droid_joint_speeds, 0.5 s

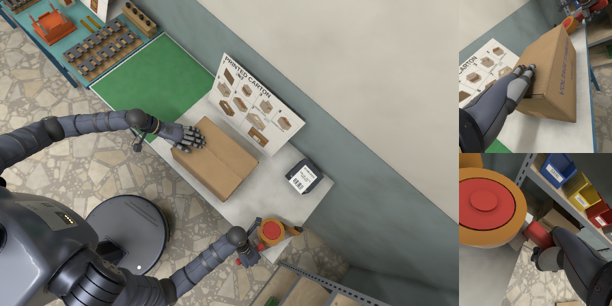R joints -3 27 22 97 -11 -100 80, 350 -580 851, -1 1 -100, -25 -97 0, 0, tips 20 58 109, 21 38 78, 5 32 76, -9 27 73, -18 30 83. L joints 42 14 -53 89 54 -53 -15, 541 -85 955, 12 -24 -96, -41 87 -26, 30, tips 55 -104 74, 27 -144 94, 5 -153 102, -18 -145 97, -40 -123 85. Torso joints 786. Base. Camera 314 -335 1969, 30 6 -95, 56 -82 13

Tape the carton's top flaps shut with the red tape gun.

[0.00, 0.32, 0.08, 0.19, 0.52, 0.08, -0.66, 1.00, 0.000, 0.000, 0.000, 0.000, 0.000, 0.000, 0.000, 0.004, 0.000, 0.000, 0.000, 0.000, 0.000, 0.000, 0.000, 0.00, 0.00, 0.00, 0.00, 0.00, 0.00, 0.00, 0.85, 0.000, 0.000, 0.000, -0.002, 0.006, 0.010, 0.000, 0.000, 0.000, 0.000, 0.000, 0.000, 0.000, 0.000, 0.000, -0.002, 0.000, 0.000, 0.000]
